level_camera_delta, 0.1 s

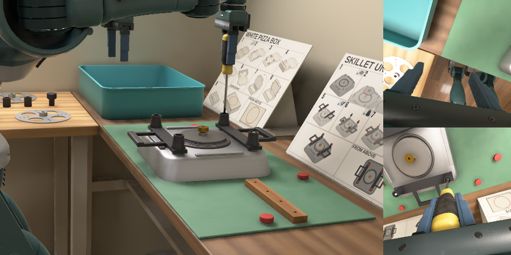R 103 200 1462, 0 100 0, -27 0 96, 29. L -193 230 1637, 2 100 0, 49 -1 -87, 80. Base. Camera 1241, 1 25 97, 100 -6 0

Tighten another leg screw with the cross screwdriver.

R501500500501440499471 L500500500 B500500500
